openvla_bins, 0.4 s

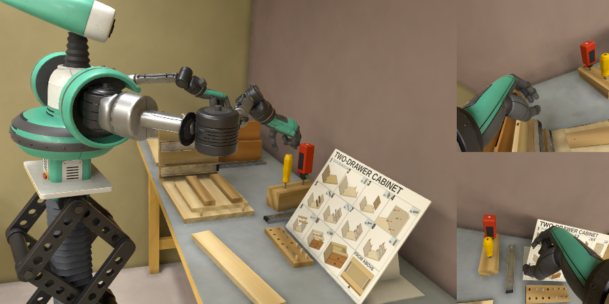R 181 -17 1358, 9 79 61, 100 -9 -4, 29, tips 15 17 125, 15 77 125, 6 44 74, -9 41 66, -21 39 59. L -19 -129 1670, 25 93 28, -83 35 -43, 12, tips 16 -33 125, 24 -61 125, 7 -60 125, -10 -40 66, -21 -39 60. Base. Camera 646, 5 -95 -30

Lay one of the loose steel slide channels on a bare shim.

135 125 140 141 177 151 76 128 128 128 128 128 128 128 128 128 128 128 128 128 128 128 128 125 129 128 128 128 33 128 128 128 128 128 128 128 128 128 128 128 128 128 128 128 128 128 128
